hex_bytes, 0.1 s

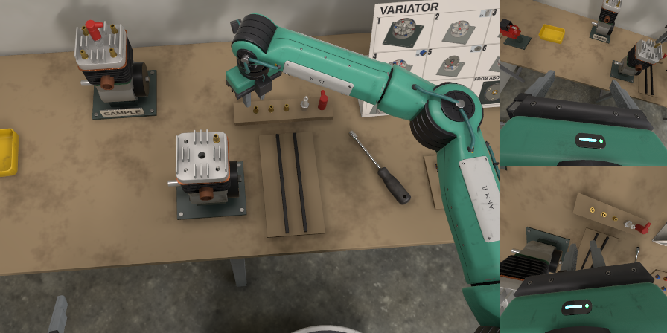R 2 935 535, -1 100 -1, 84 1 54, 26. L -354 751 54, -16 64 76, 98 1 20, 110. Base. Camera 1113, -1 93 37, 100 1 0

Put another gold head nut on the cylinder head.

84287B8E58117EE59AC2E800800800800800800000800800800
